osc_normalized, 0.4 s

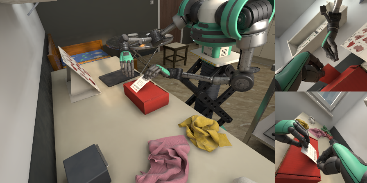R 519 0 938, 2 25 -97, 4 97 25, 0, tips 15 41 124, 21 51 126, 4 50 125, -12 51 122, -27 53 109. L 441 43 922, 91 25 -33, -35 3 -94, 0, tips 15 -42 124, 21 -54 125, 4 -52 125, -12 -50 121, -27 -51 110. Base. Camera 629 749 1298, -15 -83 -54, -97 23 -8

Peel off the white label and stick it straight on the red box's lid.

[-0.074, 0.294, -0.115, -0.054, 0.010, 0.095, 1.00, 0.000, 0.000, 0.000, 0.000, 0.000, 0.000, 0.000, 0.000, 0.000, 0.000, 0.000, 0.000, 0.000, 0.000, 0.000, -0.033, -0.012, -0.080, -0.038, 0.116, -0.008, 1.00, 0.000, 0.000, 0.000, 0.000, 0.000, 0.000, 0.000, 0.000, 0.000, 0.000, 0.000, 0.000, 0.000, 0.000, 0.000, 0.000, 0.000, 0.000]
